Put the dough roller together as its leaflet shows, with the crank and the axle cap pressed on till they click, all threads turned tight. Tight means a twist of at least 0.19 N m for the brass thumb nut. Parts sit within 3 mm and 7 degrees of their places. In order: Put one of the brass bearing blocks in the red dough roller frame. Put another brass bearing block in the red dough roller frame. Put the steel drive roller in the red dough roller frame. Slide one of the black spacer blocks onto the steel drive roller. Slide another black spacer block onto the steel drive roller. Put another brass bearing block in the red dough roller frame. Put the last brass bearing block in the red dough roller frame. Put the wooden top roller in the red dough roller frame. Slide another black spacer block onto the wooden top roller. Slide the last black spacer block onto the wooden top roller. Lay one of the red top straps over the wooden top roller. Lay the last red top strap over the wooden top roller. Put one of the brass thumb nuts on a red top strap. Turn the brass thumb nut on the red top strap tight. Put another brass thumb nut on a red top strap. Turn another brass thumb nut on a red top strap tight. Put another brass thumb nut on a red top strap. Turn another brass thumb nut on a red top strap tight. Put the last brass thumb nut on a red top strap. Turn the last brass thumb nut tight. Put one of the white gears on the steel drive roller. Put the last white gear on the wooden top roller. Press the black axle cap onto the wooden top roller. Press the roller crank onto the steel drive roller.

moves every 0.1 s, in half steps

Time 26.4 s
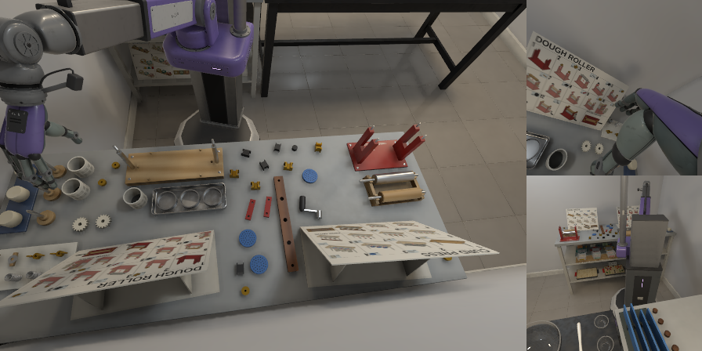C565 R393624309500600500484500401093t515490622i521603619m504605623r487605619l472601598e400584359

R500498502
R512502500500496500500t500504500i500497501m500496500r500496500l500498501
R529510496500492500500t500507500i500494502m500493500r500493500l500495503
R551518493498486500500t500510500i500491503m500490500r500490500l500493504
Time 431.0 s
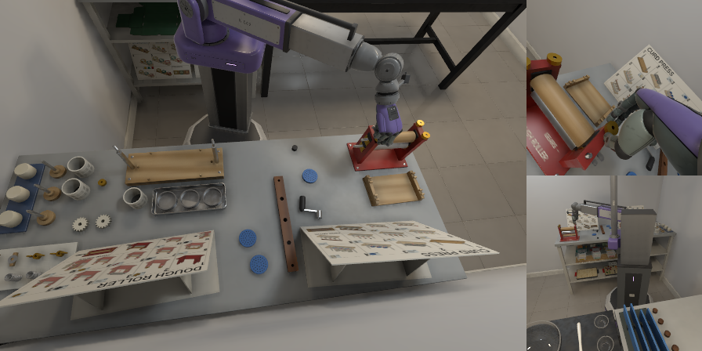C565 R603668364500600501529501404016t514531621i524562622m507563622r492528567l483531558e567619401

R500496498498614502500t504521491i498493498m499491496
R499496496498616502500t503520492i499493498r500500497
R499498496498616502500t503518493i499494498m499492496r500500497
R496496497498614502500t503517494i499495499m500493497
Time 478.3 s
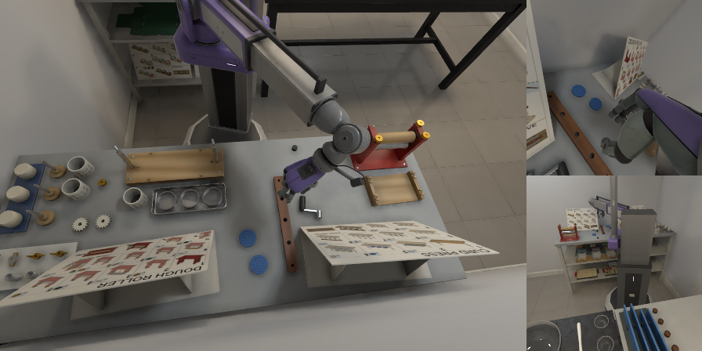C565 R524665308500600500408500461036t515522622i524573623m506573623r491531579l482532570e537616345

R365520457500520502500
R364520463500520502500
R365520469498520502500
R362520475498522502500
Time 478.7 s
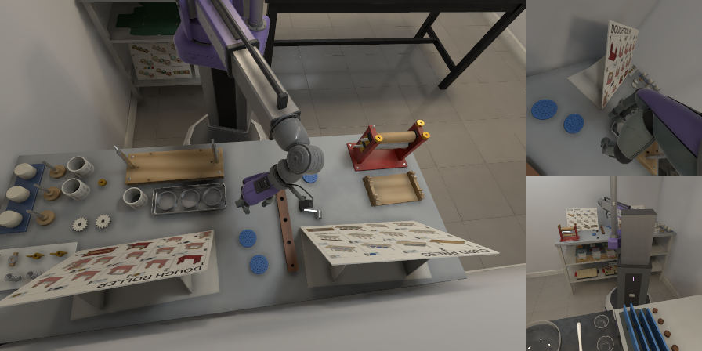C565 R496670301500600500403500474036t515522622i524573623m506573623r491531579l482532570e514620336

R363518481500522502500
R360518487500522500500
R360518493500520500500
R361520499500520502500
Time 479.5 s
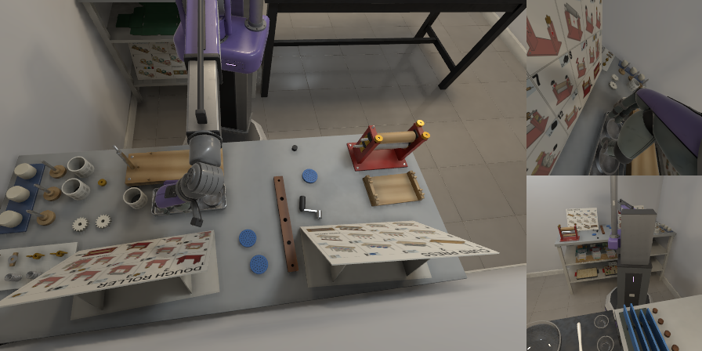C565 R438679301500600500400500505036t515522622i524573623m506573623r491531579l482532570e466628328

R363518528500522500500
R362518534500522500500
R363518540500522502500
R368518547500522502500
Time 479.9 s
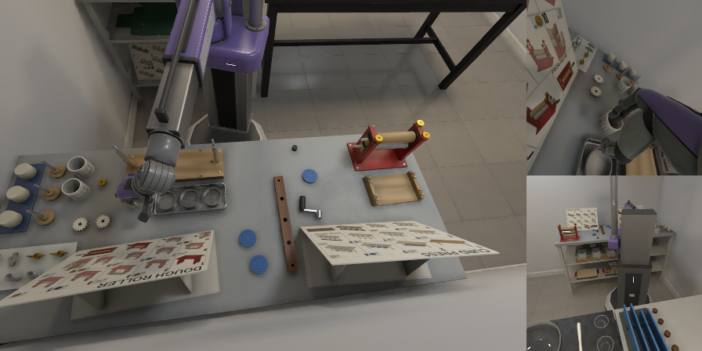C565 R409683308500600500402500521036t515522622i524573623m506573623r491531579l482532570e442632330

R372518551500522502500
R371518557500522502500
R375520560500522502500
R384522563500520500500
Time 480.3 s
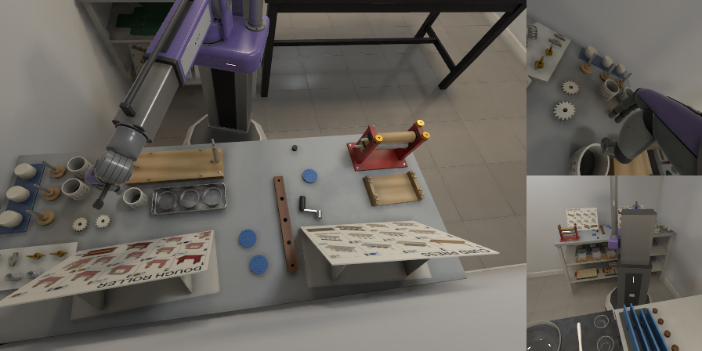C565 R383688320500600500407500536036t515522622i524573623m506573623r491531579l482532570e419636337

R399522561500518500500
R416526555500516502500
R433530547500514502500
R457528533500510502500
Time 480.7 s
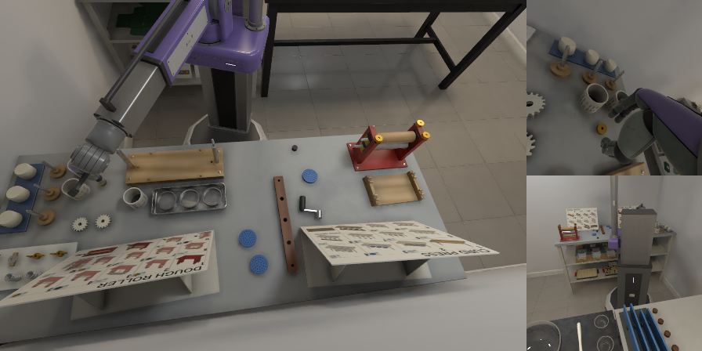C565 R367694331500600500411500546036t515522622i524573623m506573623r491531579l482532570e403640344

R473526521
R489516509
hold
R500498502
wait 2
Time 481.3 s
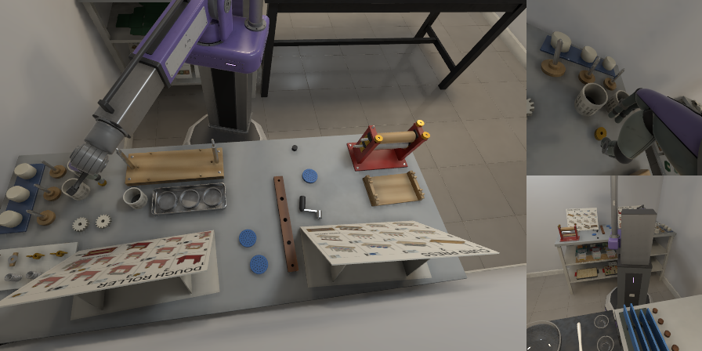C565 R365697333500600500412500547036t515522622i524573623m506573623r491531579l482532570e400644346

hold
hold
R502500502
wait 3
R497512506500502498500t500503500i500497500m500498500
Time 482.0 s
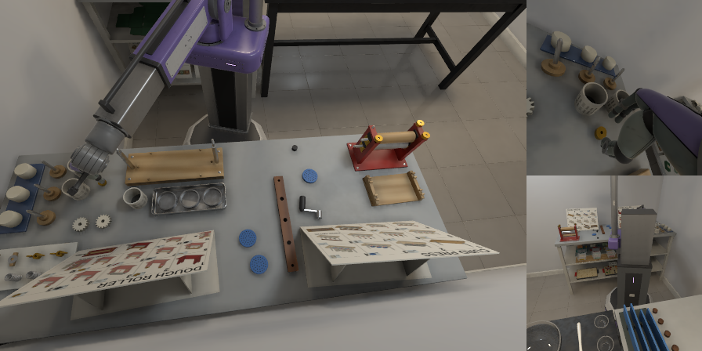C565 R365697333500600500412500547036t515522622i524573623m506573623r491531579l482532570e400644346

R495530507t501506499i499494499m500497499r500500498
R495540507500502500500t500501500i500498500m500499500r500500499
R497542506t500502500i500498500m500498500
R499534504t501509498i500495499m500495499r500499497l501500498
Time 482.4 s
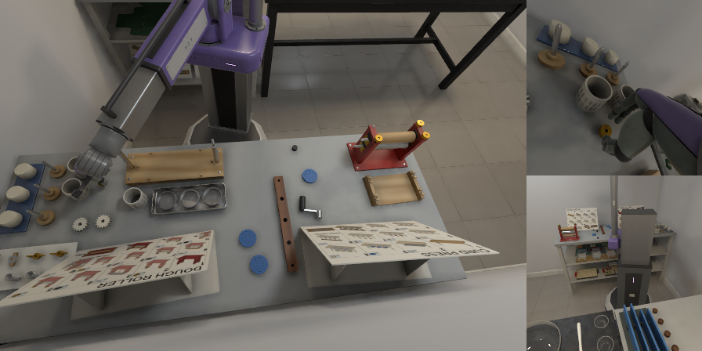C565 R364705334500600500413500548030t515525621i524569623m506571623r491531578l482532570e399650347

R500526502t500499501i500501500m500500501r500499500l500500501
R500512500m500502500r500500501
R500504502r500500501
Rm500501500
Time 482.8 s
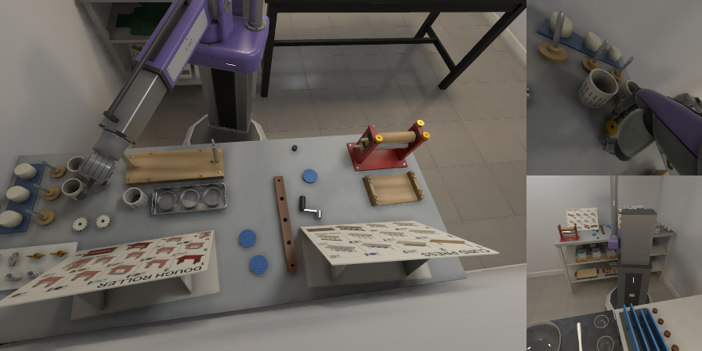C565 R364708334500600500413500548030t515525622i524570623m506570623r491531579l482532570e399654347

hold
hold
Rt499504500i500496500m500497500
Rt499506500i500495500m500495500
Ri500494500m500495500
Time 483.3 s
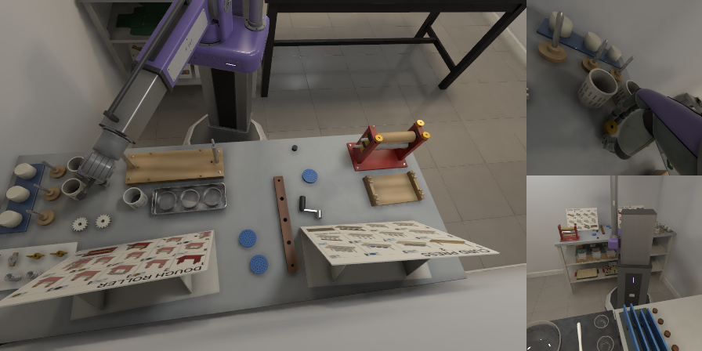C565 R364708334500600500413500548025t515528622i524567623m506568623r491531579l482532570e399654347

Rt500505500i500494500m500495500
Rt500505500i500498500m500495500
Rt500500499m500495500
Rt501505498i499496499m500499499r500500499
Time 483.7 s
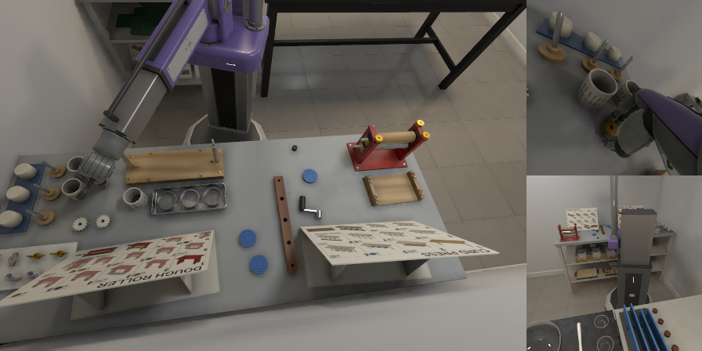C565 R364708334500600500413500548020t515529622i524565623m506563623r491531579l482532570e399653347

Rt501512496i499492499m500496498r500500497l501500498
Rt502517495i499491498m500494497r500499496l502499496
Rr500499496
Ri498491498r500499496l502499496
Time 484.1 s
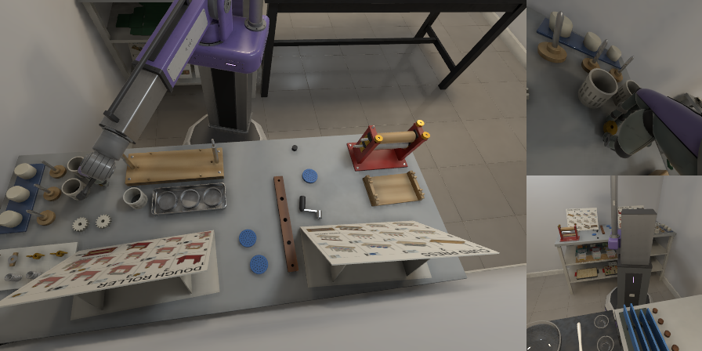C565 R364708334500600500413500548017t515531622i524563623m507563623r492530575l483531566e399654347

Rr500499496l502499496
Rt502516495m499493498r500499496l501499496
Rt502516494m499493497r500499496l501499496
Ri499490498r500499496
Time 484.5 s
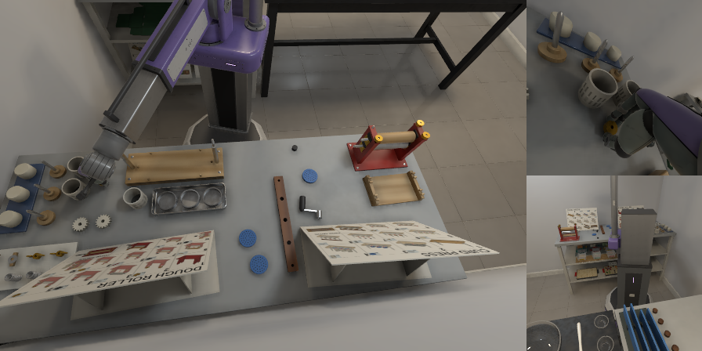C565 R364708334500600500413500548017t515531622i524563623m506562623r492529571l484530561e399654347

R500496500t502517494r500499496l500500498
R500478500i498490498r500499496
R500456500t502518494r500499496l500501499
R500432500t503518493m500493497r500500496l501501499
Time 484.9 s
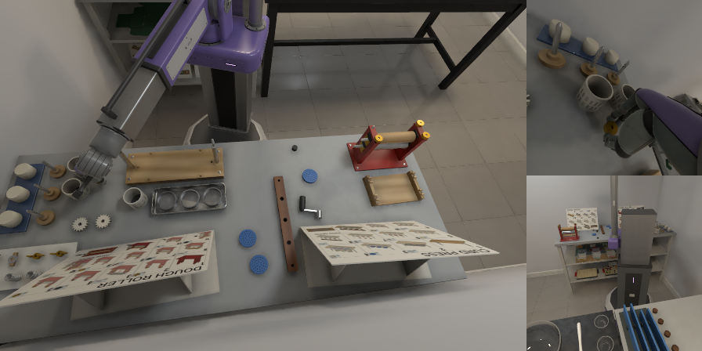C565 R364702334500600500413500548016t514531622i524563623m506562622r492528567l483530558e399650347

R506418497500498498500t503519493l501501499
R535416483503484490500i498490497l500501499
R567426467508470485500t503520492i498489497m500492497r500500497
R599452453509458479500
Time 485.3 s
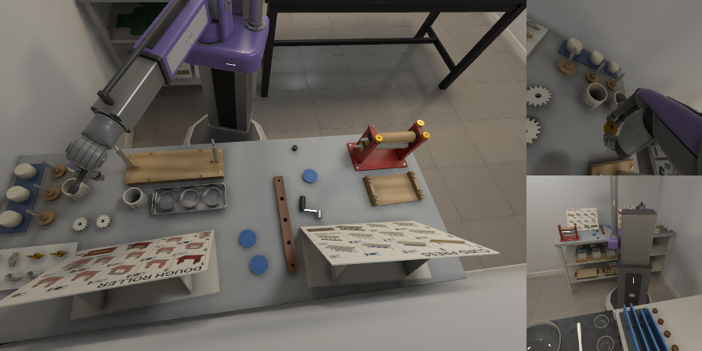C565 R374686329507600504407505535016t515531622i524563623m506562622r492528565l483531557e404635345

R616480447511450475500r500501498
R626494449511446475500
R630496451509444475500
R633494458509442475500
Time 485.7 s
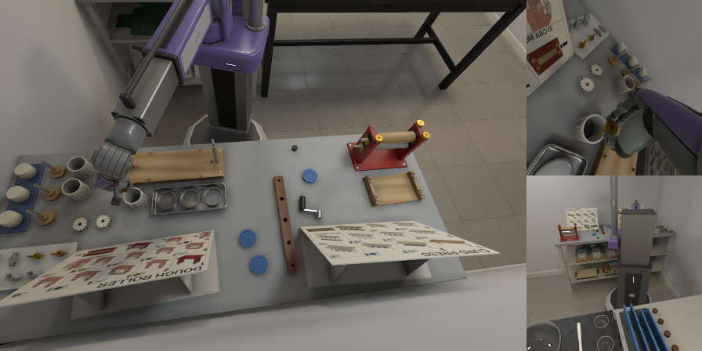C565 R397685319519597516402518504016t515532622i524563623m506562622r492529564l483531557e420630339

R634492464509442475500
R638492468509440477500
R639490474509440477500
R640488481507440477500
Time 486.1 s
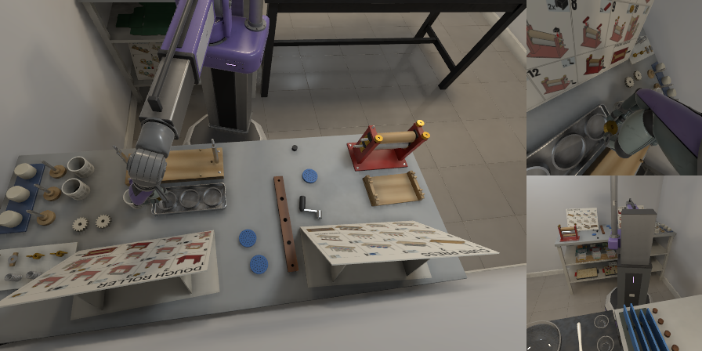C565 R429683312523591534415536461016t515532622i524563623m506562622r492529564l483531557e438627334

R639486487507438477500
R640486493507436479500
R641484499507436479500
R641482505505438480500
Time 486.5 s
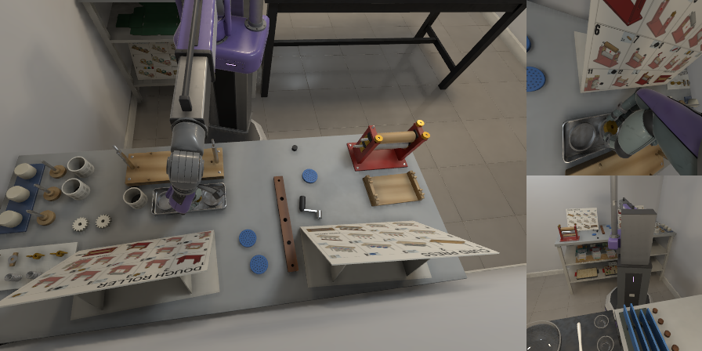C565 R458680310517586548447549431016t515532622i524563623m506562622r492529564l483531557e457624333

R642480509503436480500
R639480515503436480500
R638480521503434480500
R642478527501432480500
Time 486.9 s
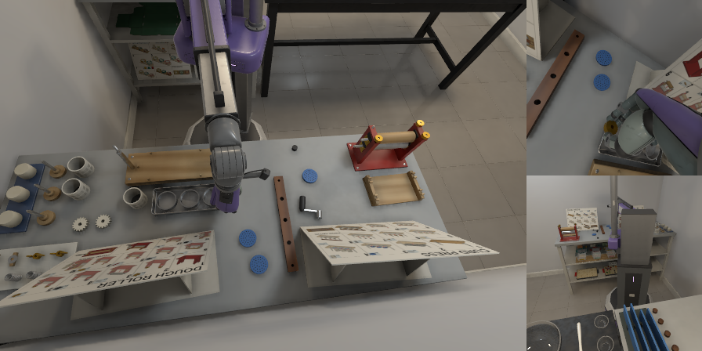C565 R487676313502584555490555417016t515532622i524563623m506562622r492529564l483531557e477620334

R639476533501434480500
R636476539501434480500
R635476543499434480500
R635474549497432477500t502519493i498488497
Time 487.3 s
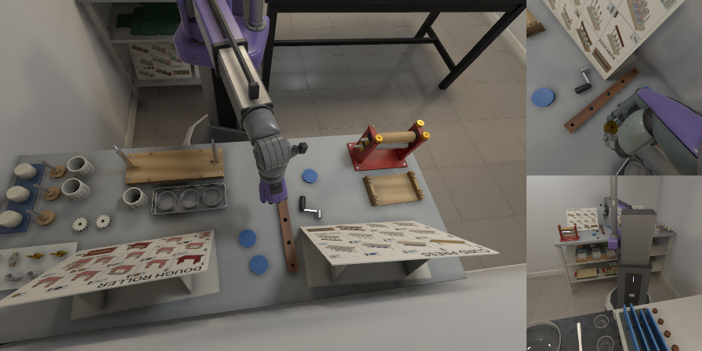C565 R515671321487585551536552423016t515532622i524563623m506562622r492529564l483531557e497617338

R630472552497434479500
R627472558495434479500
R627472564495434479500
R624472569495434477500
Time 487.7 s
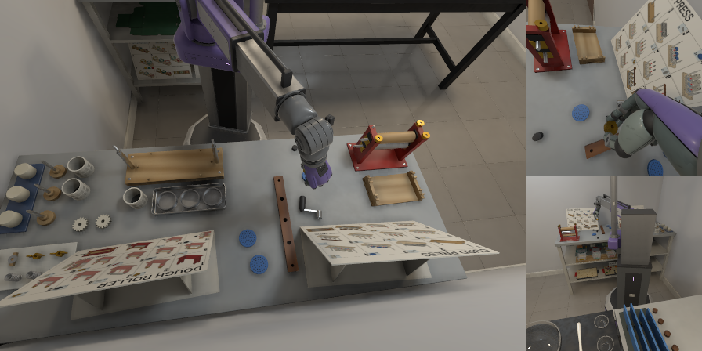C565 R542665332477589539575542449016t514532622i524563623m506563623r492529564l483531557e516613345

R620472571493436477500
R617470574493436477500
R616468578491436475500
R612470582491438475500
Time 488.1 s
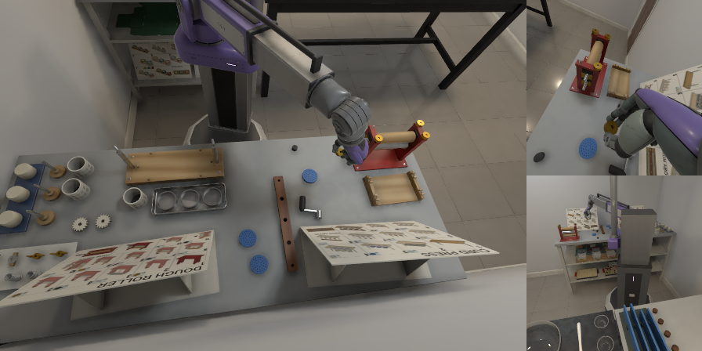C565 R567660346477595522596526487016t514532622i524563623m506563623r492529564l483531557e534609354

R609470586489440474500
R607468585488442472500
R605468585488444470500
R595474588490448472500
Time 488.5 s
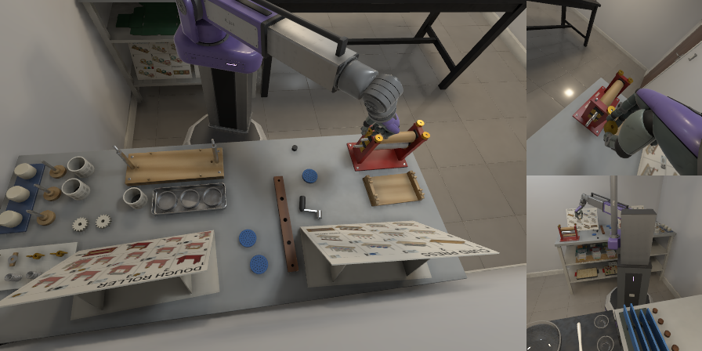C565 R590654363489599505596509526016t514532622i524563623m506563623r492529564l483531557e550605366

R581486586491450475500
R557512570495460481500
R537536554498472488500
R518546533499484494500
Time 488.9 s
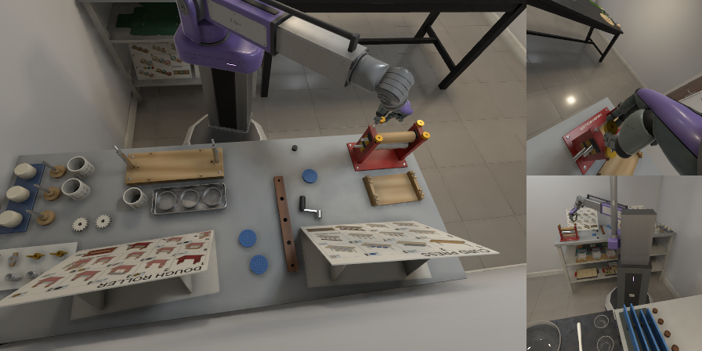C565 R601657376499600500587501550016t514532622i524563623m506563623r492529564l483531557e560609375

R504538517
R499522506502498498500
R498506502
hold
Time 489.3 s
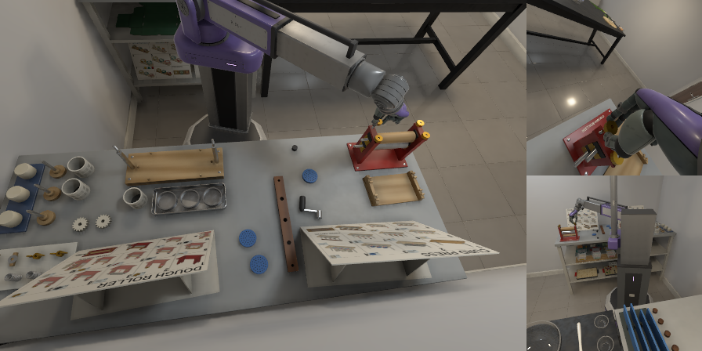C565 R602662377500600500586500551016t514532622i524563623m506563623r492529564l483531557e561614376

hold
Rt503518494i498487497
hold
R496498499
Rt504520493i498489497
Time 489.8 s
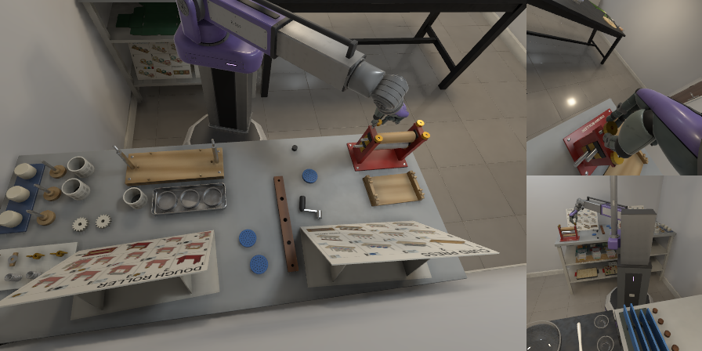C565 R602662377500600500586500551016t514530622i524561623m506562622r492529564l483531557e560614376

hold
hold
R495506503498494500500
R495512505498488500500
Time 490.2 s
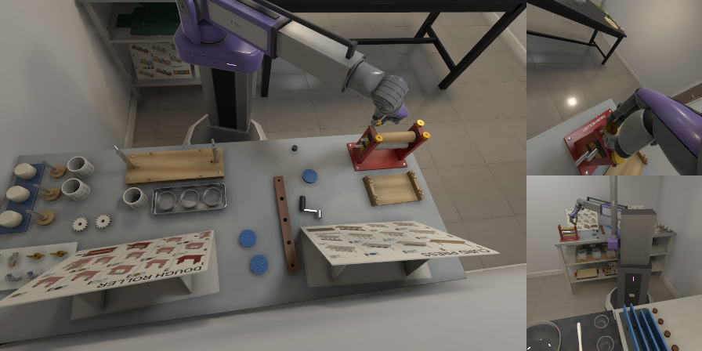C565 R601663377500600500584500554016t514530622i525561623m506562622r492529564l483531557e560614376

R495514503
R498510502500496500500
R498506500
R500504500
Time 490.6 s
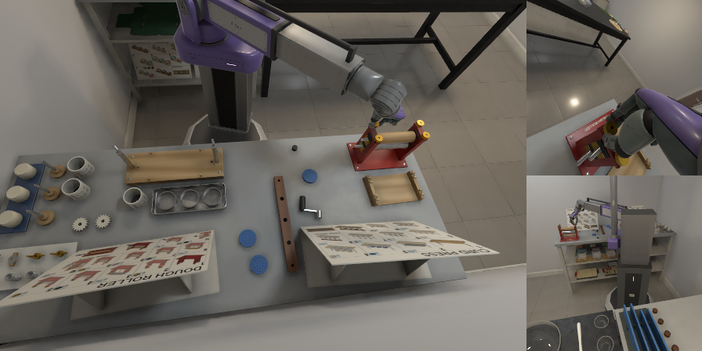C565 R601665377500600500583500556016t514530622i525561623m506562622r492529564l483531557e561617375

R498504500
R498504502
R498502502
hold
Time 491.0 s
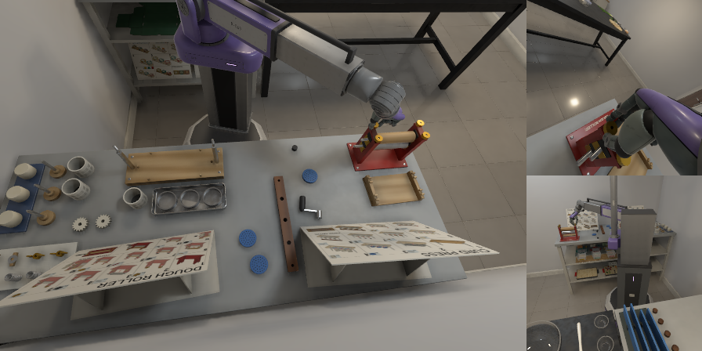C565 R601666377500600500583500556016t514530622i525561623m506562622r492529564l483531557e561618375

hold
R498500500
R498504500500502500500
R498504502500514500500
R498500502500530500500
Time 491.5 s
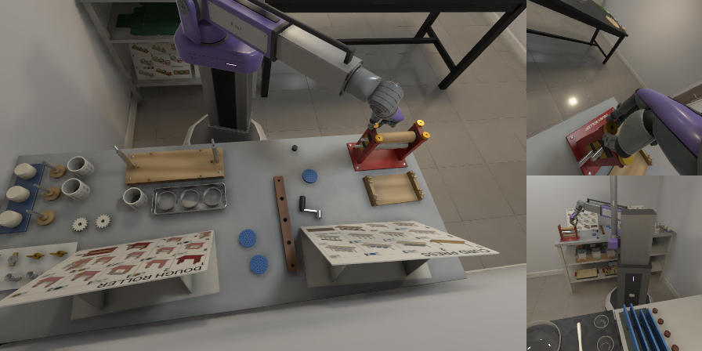C565 R601667377500600500586500550016t514531622i525561623m506562622r492529564l483531557e560618376

R498498500500554500500
R498498500500576500500
R498498500498598500500
R498500500498610500500
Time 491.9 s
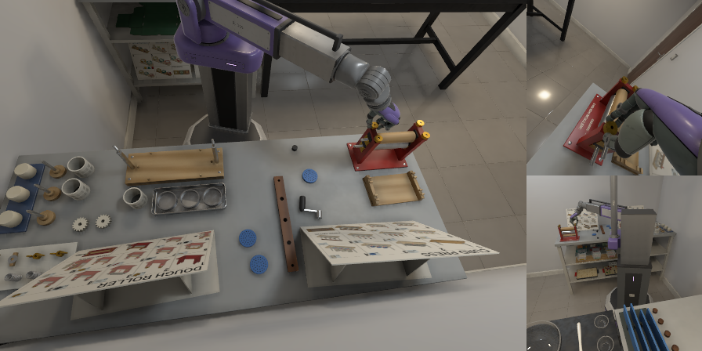C565 R601667377499600500600501505016t514531622i525561623m506562622r492529564l483531557e554618388

R498498500498616500500
R498498498498616500500
R498498498496618499500
R498498498496618499500
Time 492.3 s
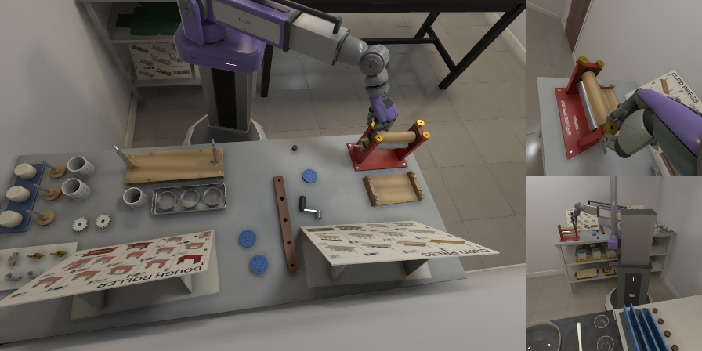C565 R601667377500600501563501422016t514531622i525561623m506561622r492529564l483531557e558618407

R498498498496616499500
R498498498498616500500
R499498496498616502500
R499498496498616502500
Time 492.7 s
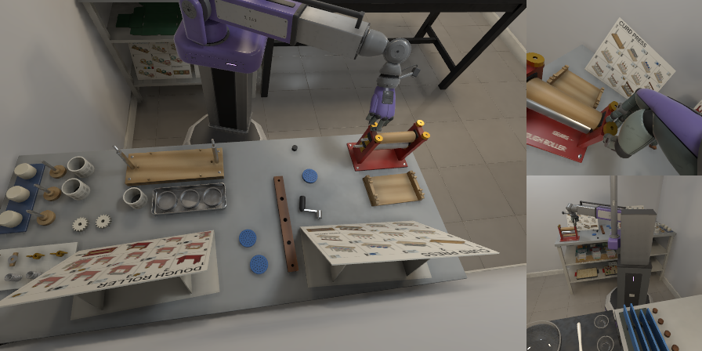C565 R601667377501600501496501400016t514530622i525560622m506561622r492529564l483531557e575618415

R499498496500618502500t506521492i497490497m500494497
R496498497500614502500
R496498497499598504500
R497498495499574504500
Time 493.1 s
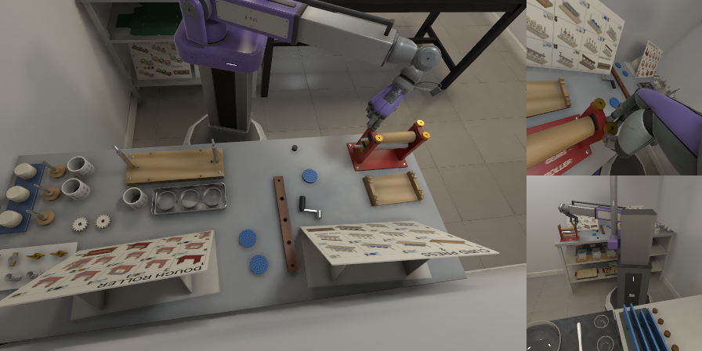C565 R601667377501600499422500437016t514530622i524561623m506562622r492529564l483531557e595618409

R497498495502542502500
hold
hold
hold
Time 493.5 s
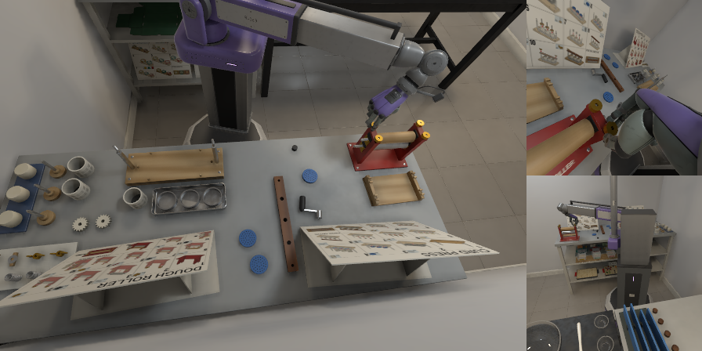C565 R601667377500600499415500447016t514530622i524561623m506562622r492529564l483531557e599618406

R497498494500494502500t503511497i499495499m500497499
R497498494500484502500t500499500i500501500m500499500r500500501
R499498494500468500500m500501500r500501500
R499498494502448500500i500501500r500500499
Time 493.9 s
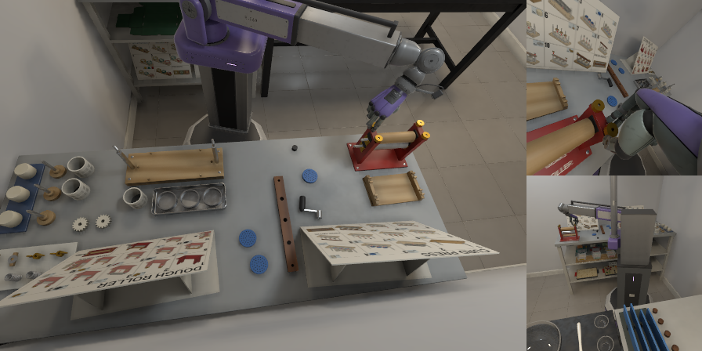C565 R601667376500600500425500434021t513527623i524562623m506563622r492529565l483531557e597618408

R498500498500422500500t501501500i500502500m500501500r500500499
R498500500500404500500t501501500i500502500m500502500
R498498502500394500500t500497499i500505500m500505500r500500501
R498498502500392500500t499498499i500505500m500505500r499501505l499501504
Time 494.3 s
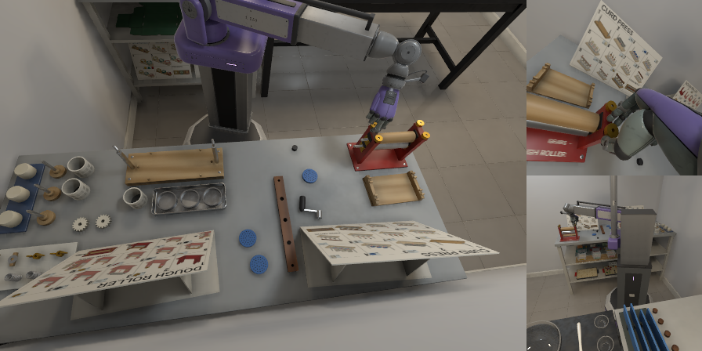C565 R602667376500600500484500401027t515524623i524566623m506566622r493529565l483531557e582618414

R498498502498390500500t499499498i500504500r499501506l500500508
R499498504498392498500t500501499i500502500l500500510
R497498504500392498500m500501500r500501503l500500506
R498498502500390498500i500501500r500501503l500502504
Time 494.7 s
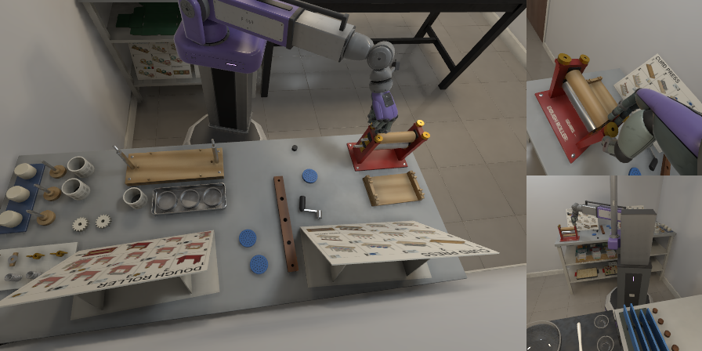C565 R602667377499600500558500418029t515525621i524569623m506569622r492531572l482531566e563619412

R496498501500392498500r500501503l500501502
R496498501500392498500r499501503l500501502
R496496501502390498500l500500502
R498496502502394498500r500500502
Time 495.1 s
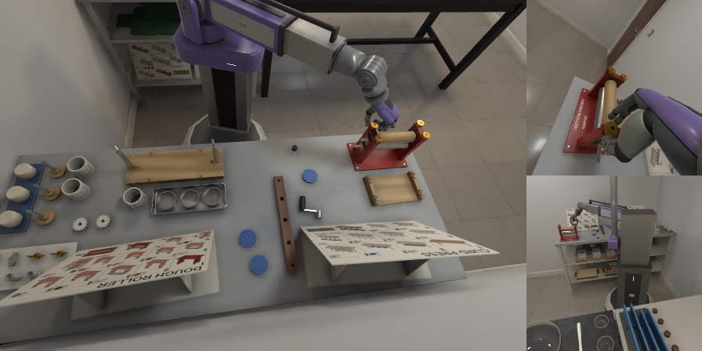C565 R602667377499600499598501481029t515525621i524569623m506569622r491532576l481532568e554619397

R498496502502410498500l501500502
R498498502502432498500r500500501
R496498499502460498500r500500501l501500502
hold
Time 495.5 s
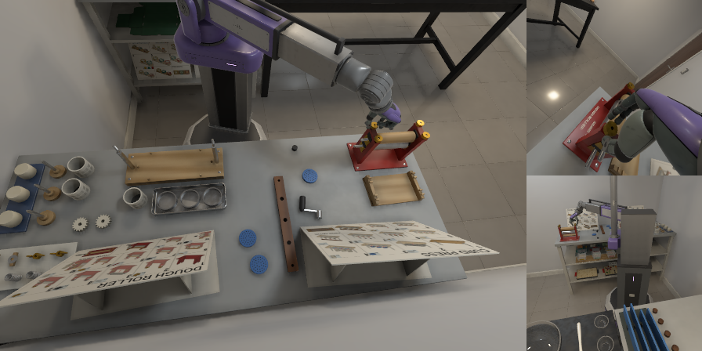C565 R601667377500600499598500522029t515525621i524569623m506569622r491532578l482532570e555619385

hold
hold
R498498502500488500500t500501501i500499500
R498498502500476500500t500504501i500495500m500496501
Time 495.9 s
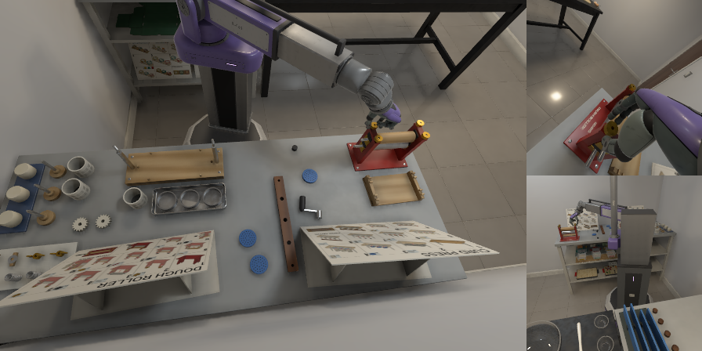C565 R601667378500600499596500528029t515525622i524569623m506569622r492532578l482532571e556619384

R498498502500470500500
R498498500502476500500t500505500i500495500m500496500
R500498500502502500500t501504499i500499500m500499499
R500498500500536500500t501514495i499495498m500495497r500499497l501500498
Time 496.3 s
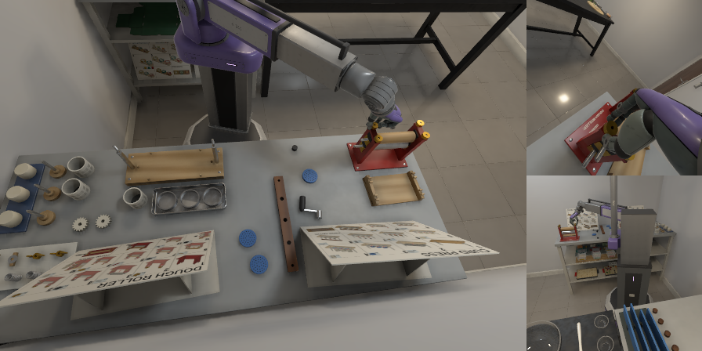C565 R601667377500600500594500534021t515528622i524564623m506565622r492532578l482532571e558619380

R500498502500568500500t503524490i498489497m500490496r500499496l501499497
R500498502500594500500t504531486i498486496m500487495r500499496l502499496
R502498500498612500500t505530486i498486496r500499496l502499496
R502496500498620500500t505531486i498484495m499487495r500499496l502499496
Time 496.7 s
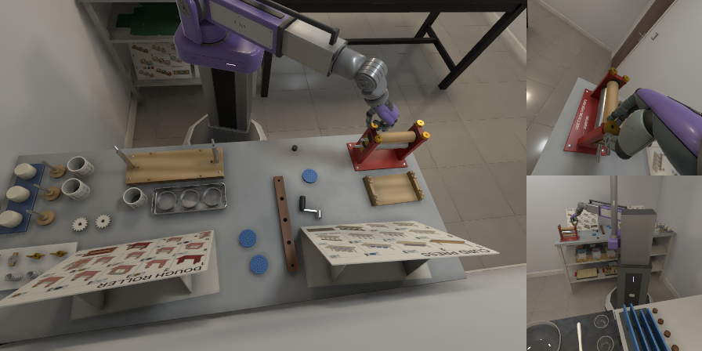C565 R601668377499600501594501467016t514531621i523562623m506561621r492530574l483530565e554619395

R502496500498624500500t505530486m499488495r500499496l501499496
R502496498496624499500t505528488i498486496m499490496r500499496l501499496
R502496498496624499500t505524490i498490497m500492497r500499496
R503496496496626499500t505520493i499492498m500495498r500499496l501500498
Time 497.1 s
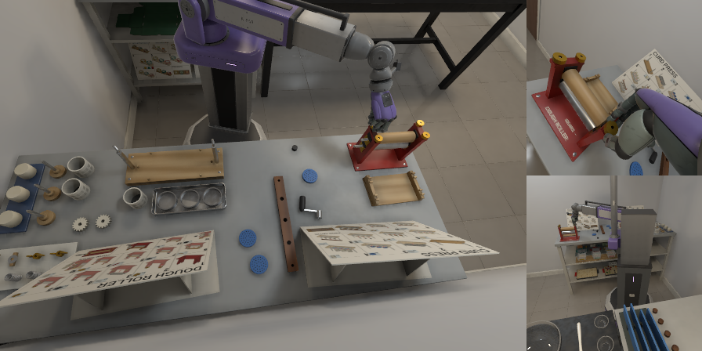C565 R601668377500600501534501406017t513530622i523562622m505561622r492529570l484529561e564619412

R501496494496626499500t505516494i499494498m501496498r500499496
R501496494496624499500t505514495i500495499m500498499r500499496l500501499
R499496494498624502500t505513496i500497499r500500496l500501499
R499496494498622502500t505517495i499496499m500497499
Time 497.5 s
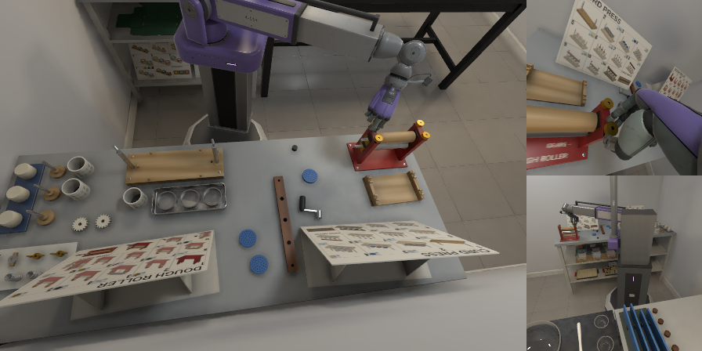C565 R601668377501600500449501414018t513528622i524561622m506562622r492528566l483530558e586619414

R497496494498602502500t506524491i498492498m500493497l500501499
R497496495500578502500t507528488i498490497m500490496r499500497
R497496495500544502500t507527489
R497496494500518502500t507526489
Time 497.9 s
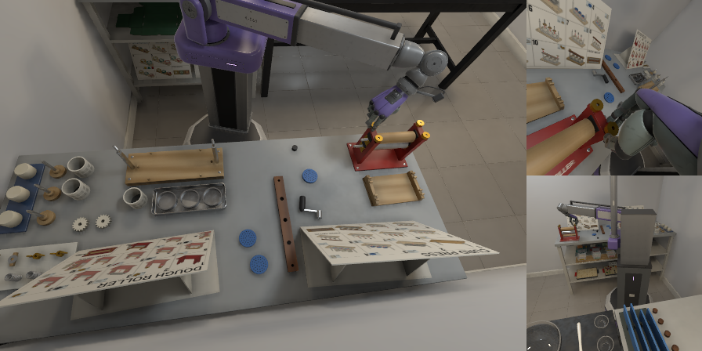C565 R601668377500600499416500446017t514530622i523561622m506562622r492529565l483531557e599619406

R497496495500504500500t507525490i499491498
Rt506524490i499492498m500491496
R497496495
R497496495500496500500t502512496i499496499m500495498r500500499
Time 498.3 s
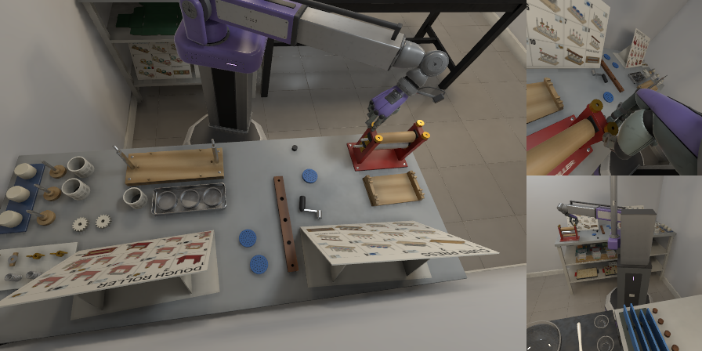C565 R601668377500600500416500446017t516530622i523561622m506562622r492529565l483531557e599619405

R497496495500490500500t499500500i499500500m499500500r501500500l501500500
R497496495500478500500i500501500m500501500r499500500l500499500
R496498497500460500500t500500499r499500500l499500500
R498498500500436500500i500502500m500502500l500501500
